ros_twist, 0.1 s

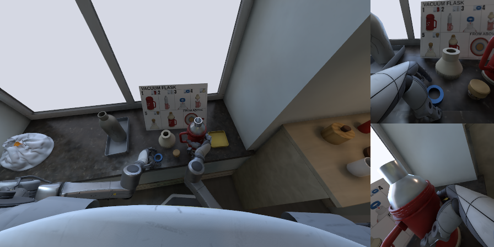R 515 -43 99, 81 39 -44, 43 -90 -1, 94, tips 9 -6 133, 26 106 136, 8 104 136, -10 103 133. L 411 187 19, 25 -47 -85, -88 -48 1, 51, tips 11 -5 134, 16 -97 136, 7 -47 81, -11 -44 71. Base. Head 3 54. Camera 125 6 771, 58 3 -81, 5 -100 0

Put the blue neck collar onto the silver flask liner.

right_twist: {linear: {x: 0.000, y: 0.000, z: 0.000}, angular: {x: 0.00, y: 0.00, z: 0.00}}
right_gripper: {position: 0.080}
right_thumb: {thumb_x: 0.000, thumb_y: 0.000, thumb_z: 0.000}
right_index: {index_x: 0.000, index_y: 0.000, index_z: 0.000}
right_middle: {middle_x: 0.000, middle_y: 0.000, middle_z: 0.000}
right_ring: {ring_x: 0.000, ring_y: 0.000, ring_z: 0.000}
left_twist: {linear: {x: 0.000, y: 0.000, z: 0.000}, angular: {x: 0.00, y: 0.00, z: 0.00}}
left_gripper: {position: 0.044}
left_thumb: {thumb_x: 0.002, thumb_y: 0.067, thumb_z: 0.001}
left_index: {index_x: 0.000, index_y: -0.082, index_z: 0.000}
left_middle: {middle_x: 0.000, middle_y: 0.000, middle_z: 0.010}
left_ring: {ring_x: 0.000, ring_y: 0.000, ring_z: 0.030}
cmd_vel: {linear: {x: 0.000, y: 0.000}, angular: {z: 0.00}}
head: {pan: 0.00, tilt: 0.00}
